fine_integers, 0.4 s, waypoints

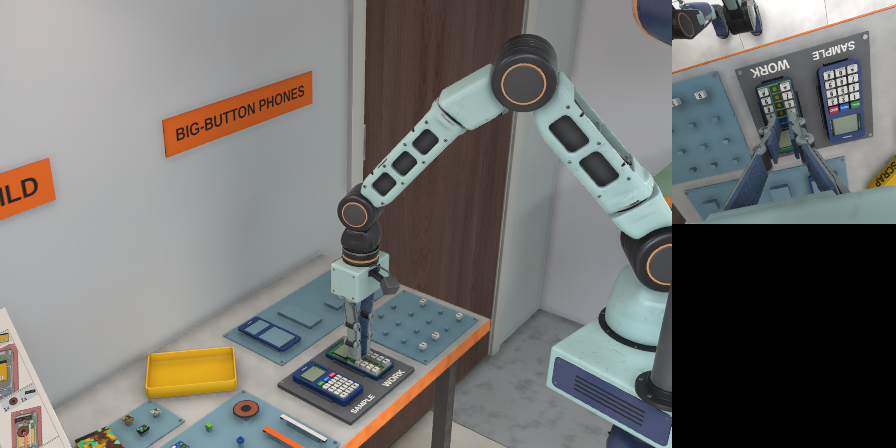R 422 277 41, 0 0 -100, -18 98 0, 14. Base. Camera -467 1121 898, 67 -59 -44, -66 -75 0
42190,27663,4143,-2774,31289,36,1445,0,0,0

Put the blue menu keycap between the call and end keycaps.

42184,27698,4231,-2772,31278,29,2838,10,11,1
